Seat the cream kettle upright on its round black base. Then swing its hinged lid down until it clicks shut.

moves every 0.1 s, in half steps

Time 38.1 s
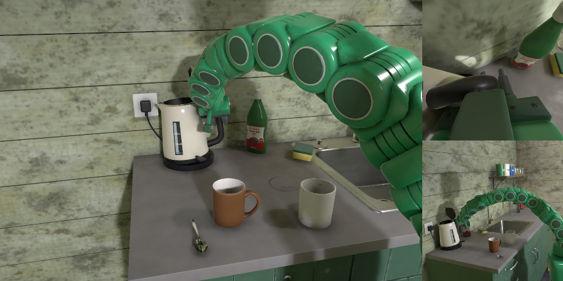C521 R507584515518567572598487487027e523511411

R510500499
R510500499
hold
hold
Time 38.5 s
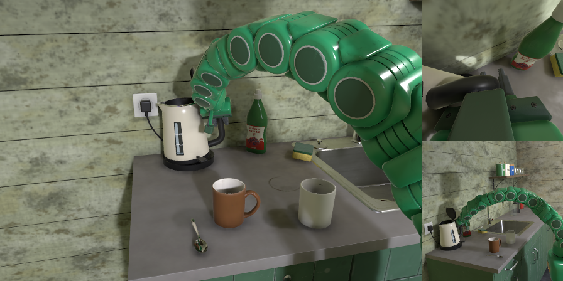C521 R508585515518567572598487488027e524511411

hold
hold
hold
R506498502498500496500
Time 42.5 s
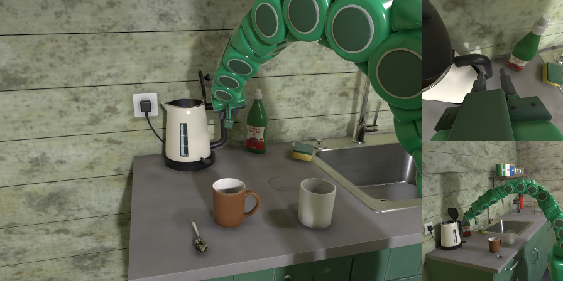C521 R513571503500564577598486512027e534497396

R517406511487472501500e607434522
R517406518487470501488e602448526
R508408521487468501500e587464531
R499418521487466499494e566480534
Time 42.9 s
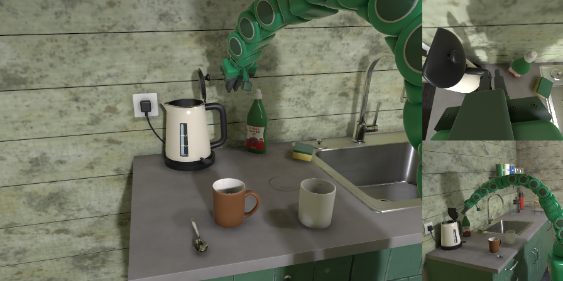C521 R515551507482571568593490535005e556485402

R483436523488462500500e540498542
R468458525487460501495e514514549
R464474520490466501500
R471482512494476501500
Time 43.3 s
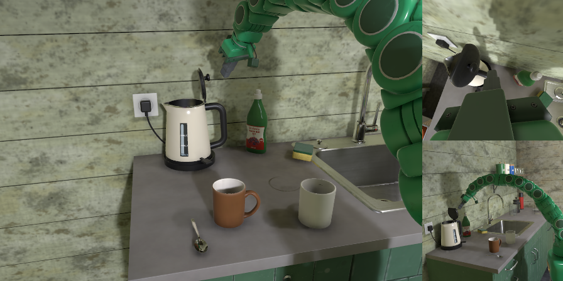C521 R509542511465577554580495559000e560487411

R481492507497486501500
hold
hold
hold
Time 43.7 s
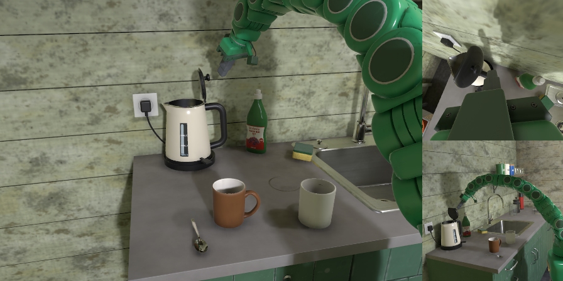C521 R507542512463577551578496563000e559489414

R501498498
R500502488500504500500
R502508475500510500510
R504518453500518500507
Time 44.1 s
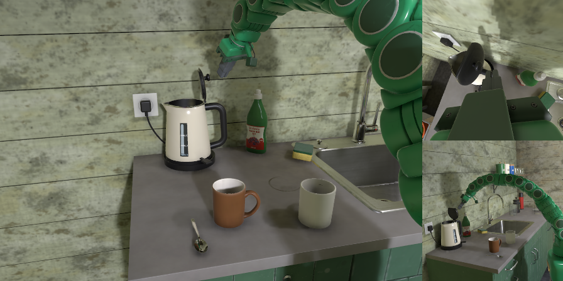C521 R508543508466577554581496558010e560487411

R503526436502524501506
R497530422502528501500e486468425
R488542422501532503506
R473552431501534503500
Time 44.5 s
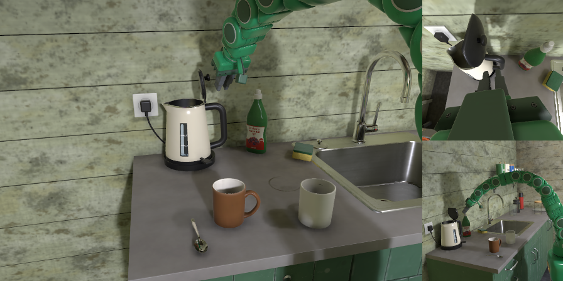C521 R506551491478575562592496538015e556480395

R464568449499536502505
R452572463499534502500
R444574472501530503504
R440572479502528501500
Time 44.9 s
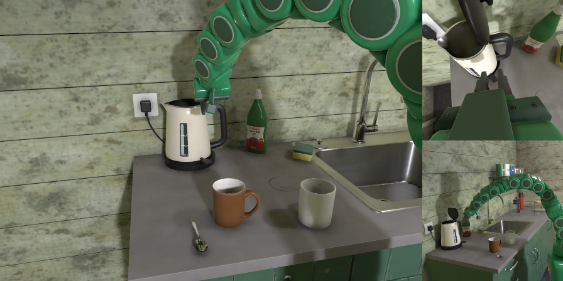C521 R496567483493574566599497514024e532487384

R440570483502528501505
R440568483501528503500
R442572483501530503503
R442572487501528503500
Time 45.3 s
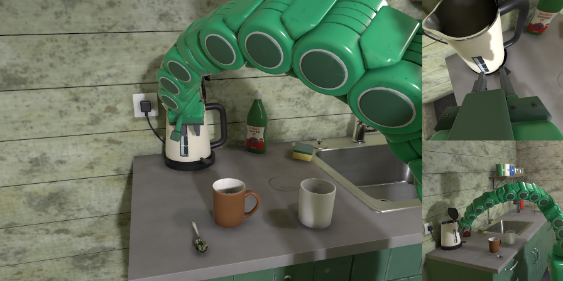C521 R482584479508574567600498491032e511504380

R449570491502526501500
R453562503502524501500
R463562514501522503500
R474552526501518503500
